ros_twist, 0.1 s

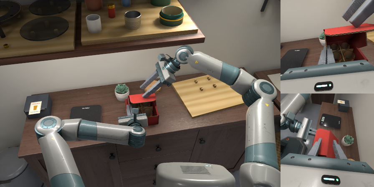R 660 -14 212, 0 67 -74, 100 0 1, 49. L 660 64 107, 93 0 -37, 1 -100 1, 2. Base. Camera -69 126 961, 69 -11 -72, -17 -99 -1

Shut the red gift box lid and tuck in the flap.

right_twist: {linear: {x: 0.009, y: -0.002, z: -0.052}, angular: {x: 0.02, y: -0.38, z: -0.01}}
right_gripper: {position: 0.050}
left_twist: {linear: {x: 0.000, y: 0.000, z: 0.000}, angular: {x: 0.00, y: 0.00, z: 0.00}}
left_gripper: {position: 0.004}
cmd_vel: {linear: {x: 0.000, y: 0.000}, angular: {z: 0.00}}
